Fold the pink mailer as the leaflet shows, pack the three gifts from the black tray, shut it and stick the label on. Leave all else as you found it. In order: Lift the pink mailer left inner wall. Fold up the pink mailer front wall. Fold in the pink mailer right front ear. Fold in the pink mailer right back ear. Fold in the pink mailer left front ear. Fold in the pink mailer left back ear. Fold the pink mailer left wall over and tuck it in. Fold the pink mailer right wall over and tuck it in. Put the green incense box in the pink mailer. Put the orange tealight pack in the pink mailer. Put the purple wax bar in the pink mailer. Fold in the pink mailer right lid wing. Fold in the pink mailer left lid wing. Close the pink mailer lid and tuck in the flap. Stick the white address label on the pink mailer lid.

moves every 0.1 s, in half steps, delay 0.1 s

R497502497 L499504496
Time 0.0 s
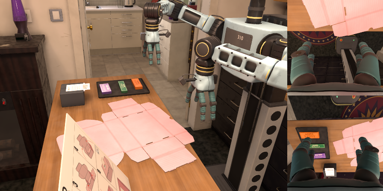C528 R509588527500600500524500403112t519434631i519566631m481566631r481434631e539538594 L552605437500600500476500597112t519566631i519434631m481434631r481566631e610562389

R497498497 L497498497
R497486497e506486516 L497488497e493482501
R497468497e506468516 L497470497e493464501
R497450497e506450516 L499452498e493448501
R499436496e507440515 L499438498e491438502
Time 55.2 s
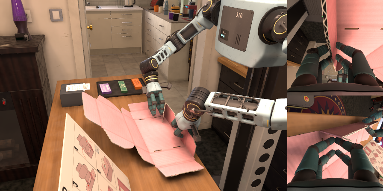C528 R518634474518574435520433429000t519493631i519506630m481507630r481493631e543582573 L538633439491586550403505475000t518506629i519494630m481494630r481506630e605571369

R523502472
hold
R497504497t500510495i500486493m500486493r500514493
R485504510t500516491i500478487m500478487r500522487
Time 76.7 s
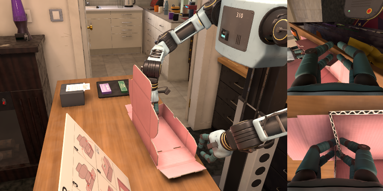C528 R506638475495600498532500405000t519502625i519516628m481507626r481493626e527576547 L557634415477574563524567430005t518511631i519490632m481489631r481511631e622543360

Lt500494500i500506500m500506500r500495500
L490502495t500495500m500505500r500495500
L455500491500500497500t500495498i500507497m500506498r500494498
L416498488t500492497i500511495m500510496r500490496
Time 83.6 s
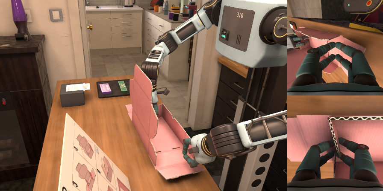C528 R506639474500600500531500405000t517500628i519514629m481506625r481493625e527576544 L543629403478574563523567429000t518507630i519494631m481494630r481507630e618550361

R496524493 L573512524500500497500
L560516546
L540522566
L521520561
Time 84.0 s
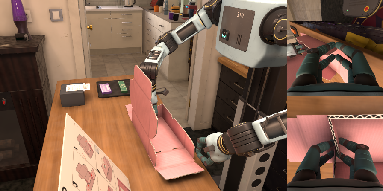C528 R506639474501600500531500405000t517500628i519514628m481506625r481492625e527576543 L554631409479575563524566429000t518507630i519494631m481493630r481507630e621543360

L505514540
Lm500503499
hold
L497506497
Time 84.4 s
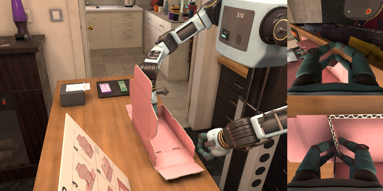C528 R506639474501600500531500405000t517500628i519514628m481506625r481492625e527576543 L556632415479575563524567429000t518507630i519494631m481494630r481507630e622544360

Lr500497499
L492506494
R498520494 L474508488
R498518494 L455510481
L441510480
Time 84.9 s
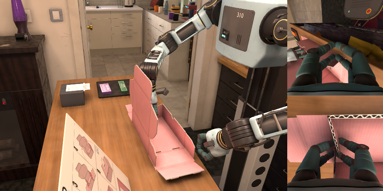C528 R506639474501600500531500405000t517500628i519514628m481506625r481492625e527576543 L553633414479574563524567429000t518507630i519494631m481494630r481507630e621547360

L436510484
R498518494 L441508490
L449508493m500503499e480524504
L464506494
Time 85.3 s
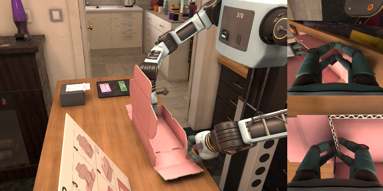C528 R506639473501600500531500405000t517501627i519514628m481506625r481492625e527576543 L544633413479574564524567429000t518507630i519494631m481494630r481507630e618555362

hold
L489504496
hold
hold
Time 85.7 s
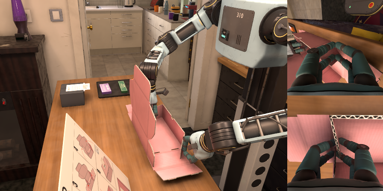C528 R506639473501600500531500405000t517501627i519514629m481506625r481492625e527576543 L542633413479575563524567429000t518507630i519494631m481494630r481507630e616556362

hold
Li500503498
R497516497 L485506495
L467506492501504502500
R497510497 L451504495
R497502497 L446504504500504500500
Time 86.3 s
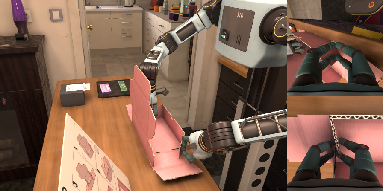C528 R506639473501600500531500405000t517501627i519514629m481506625r481492625e527576543 L540634412479574564523567429000t518507630i519494630m481494630r481507630e614559363

R497496497 L446504517
R497496497502500499500 L451504529i500504499
L459504535
L468504540
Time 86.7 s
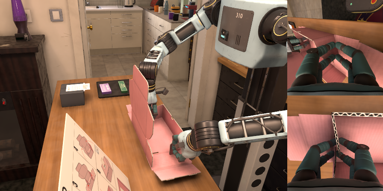C528 R506638473501600501531500405000t517501627i519514629m481507626r481493626e527576543 L532634415481574564522567429000t518507630i519494630m481494630r481507630e610563364

R500506497 L476504539
R500512497 L480504541i500503499
R499518496 L484504543
R499520496 L488504547i500501499
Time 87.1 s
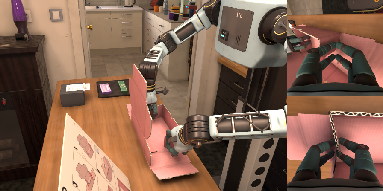C528 R506638474501600501531501405000t517501628i519514629m481507626r481492626e527576543 L528634421481574564522567429000t518508630i519495630m481494630r481507630e607567366

R499520496 L495504549
L499506548
L501506536
L503506521
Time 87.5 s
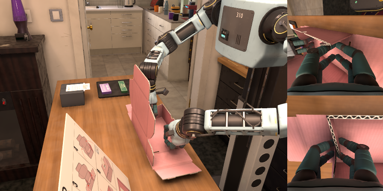C528 R506639473501600501531500405000t517501628i519514629m481506626r481493626e527576543 L527633431480574564522567429000t518507630i519494630m481494630r481507630e604570368

L501504504
R499514496 L495504488
R499508496 L492504470
R497500497 L493504448
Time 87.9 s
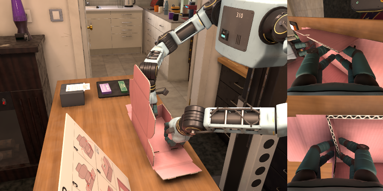C528 R506639473501600501531500405000t517501628i519514629m481506626r481493626e527576543 L527633432480574564522567429000t518507630i519494630m481494630r481507630e604570368

R499496496 L500502426i500503499
L510498407
L513496395
L506492387
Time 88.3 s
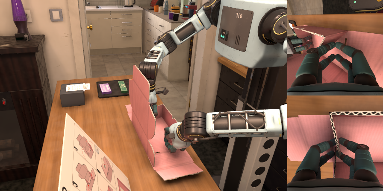C528 R506638473501600501531500405000t517501628i519514629m481507626r481493626e527576543 L528633421480574564522567429000t518507630i519494630m481494630r481507630e608566366

L488494381
L460496376
R496504498 L440498383
L431500404e444514514
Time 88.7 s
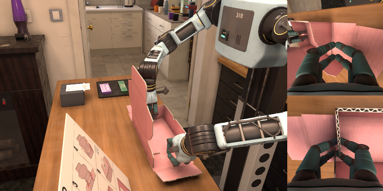C528 R506638473501600501531500405000t517501627i519514629m481507626r481493626e527576543 L526631402480574564522567429000t518507630i519494630m481494630r481507630e606565366

L440502433e449510512
L460504463
hold
hold
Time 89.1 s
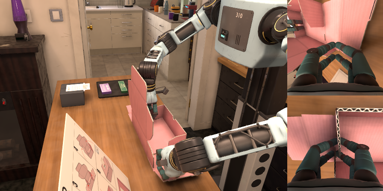C528 R506638473501600501531500405000t517501627i519514629m481507626r481493626e527576543 L518631392481574564522567429000t518507630i519494630m481494630r481507630e598567368

hold
L496504495i500504499
L492504494
R497508497498500507500 L466506485
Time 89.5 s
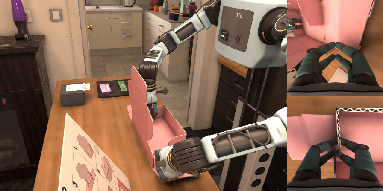C528 R506638473501600501531500405000t517501627i519514629m481507626r481493626e527576543 L517631391480574564522567429000t518507630i519494630m481494630r481507630e598567368

R500510497496500514500 L440506475
R500516497494500521500 L420508477
R502518499494500521500 L416510488
R502518499494500518500 L426514508
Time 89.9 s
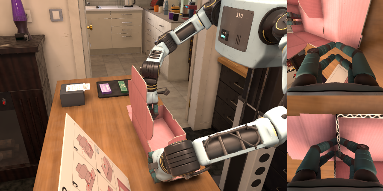C528 R506638473494600499531501405000t517501627i519514629m481507626r481493626e527577546 L509631389481574564522567429000t518507630i519494631m481494630r481507630e586570373

R502518499498500513500 L442518528
R499520498 L474516541
R500520497 L505514543
L534510537498500504500
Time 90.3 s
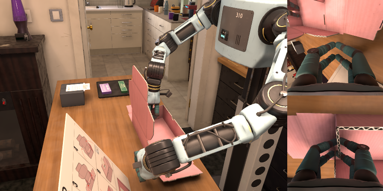C528 R506639473487599496531500405000t517502627i519515629m481507626r481493626e528577547 L501633394481574564522567429000t518507630i519494631m481494630r481507630e582571376

L549508532498500507500
L554506535498500513500e590488457
R499516498 L555504543497500515500
R499510498 L547504549497500515500
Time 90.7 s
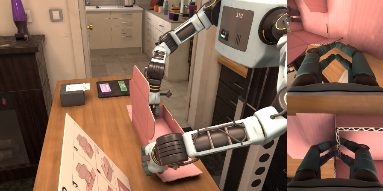C528 R506639473487599496531500405000t517502627i519515628m481507626r481493626e528577547 L508633399478575562520566428000t518507630i519494630m481494630r481507630e591571372

R499506498 L537504550498502513500
L524502550499502511500
R499506498 L514502551
L506504550501500504500i500503499
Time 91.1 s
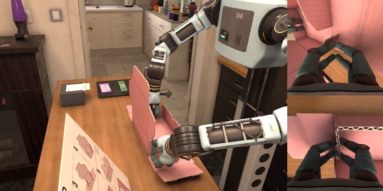C528 R506638473487599497531501405000t517502627i519515629m481507626r481493626e528577547 L515633408471574561514566426000t518507630i519495630m481494630r481507630e602569368

L498504549
R497510497 L491504545
R497514497 L487504543
R497516497 L480504544i500503498
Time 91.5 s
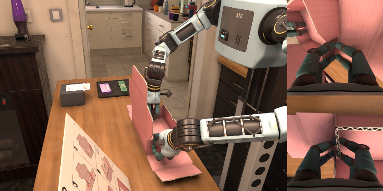C528 R506638473487599497531501405000t517502627i519515629m481507626r481493626e528577547 L515633416470574561513566426000t518507630i519494631m481495630r481508631e601571369

R497520497 L474504543
L468504540
L468504533
L473506521
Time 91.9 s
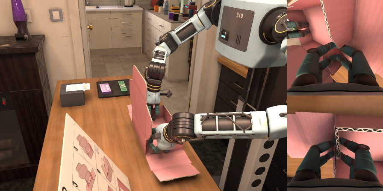C528 R506639473487599496531500405000t517502627i519515629m481507626r481493626e528577547 L512633424470573561513566426000t518507630i519494630m481495630r481508631e597573372

Li500503499
R497516497 L496506495
R497514497 L508504482
R497510497 L524498448506500498500m500502499
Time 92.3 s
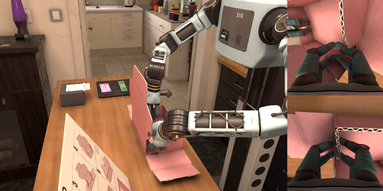C528 R506639473487599496531500405000t517502627i519515628m481507626r481493626e528577547 L510633426470573561513566426000t518507630i519494630m481494630r481508631e596574372

R497506497 L537490414510502494500
L543478381518502490500
L546472372522502492500
L533476400519502494500
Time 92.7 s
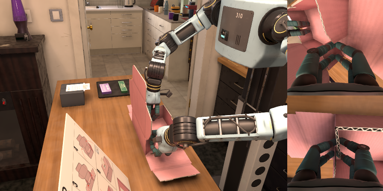C528 R506638473487599496531501405000t517502627i519515629m481507626r481493626e528577547 L515631415472572564515569429000t518507630i519494630m481494630r481507630e601571369

L519486442
hold
hold
hold
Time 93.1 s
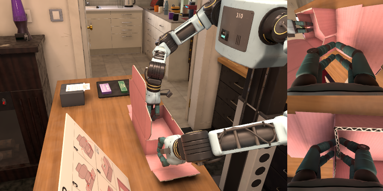C528 R506638473487599497531501405000t517502627i519515629m481507626r481493626e528577547 L519628403474567570516574435000t518507630i519494630m481494630r481507630e605568367

hold
R497508497
R497508497500500503500 L502500487502500499500t500501501i500499500m500499500r500500499
R497510497 L511492470506502498500t500517503i500483503m500484503r500515502e512478490
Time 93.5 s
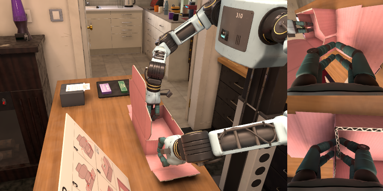C528 R506638473487599497531501405000t517502627i519515629m481507626r481493626e528577547 L520627403475567570516574435000t518508630i519494630m481494630r481507630e605568367

R497510497498500504500 L519482455507502496500t500530502i500466502m500467502r500532502
R497512497 L523476446509502498500t500531500i500464500m500464500r500535500
L523474444509502498500t500522498i500475498m500475498r500525499
R497512497501500502500 L524474442510504497500i500488498m500488498r500512498
